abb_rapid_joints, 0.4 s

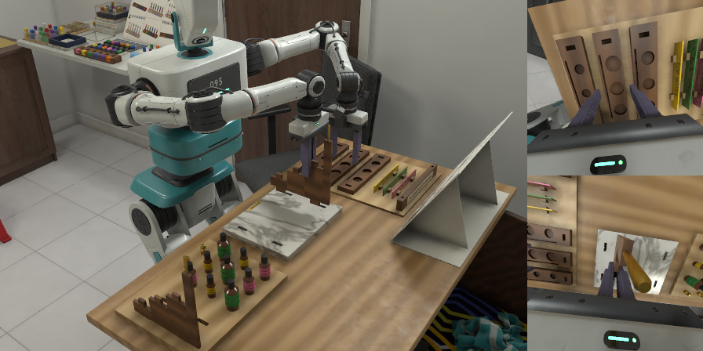R joints 101 1 -93 80 -78 89 -106, 430 63 150, -1 0 -100, 8 -100 0, 8. L joints 110 76 -120 122 89 -79 139, 363 346 52, 0 0 -100, 100 7 0, 69. Torso joints 344. Base. Camera 1242 -1005 922, -58 64 -51, 75 66 -3
T_ROB_R: MoveAbsJ [101.4,1.0,-93.1,80.2,-78.0,89.5,-105.9], vmax, fine, tool0;
T_ROB_R: g_MoveTo 7.6;
T_ROB_L: MoveAbsJ [110.4,75.8,-120.3,121.6,88.7,-78.7,138.6], vmax, fine, tool0;
T_ROB_L: g_MoveTo 69.4;
Set_torso [343.9];
Set_base [0.0,0.0,0.0];

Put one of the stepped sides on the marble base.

T_ROB_R: MoveAbsJ [99.5,-5.2,-94.1,75.0,-79.6,87.6,-105.1], vmax, fine, tool0;
T_ROB_R: g_MoveTo 0.4;
T_ROB_L: MoveAbsJ [110.4,75.9,-120.3,121.6,88.7,-78.7,138.5], vmax, fine, tool0;
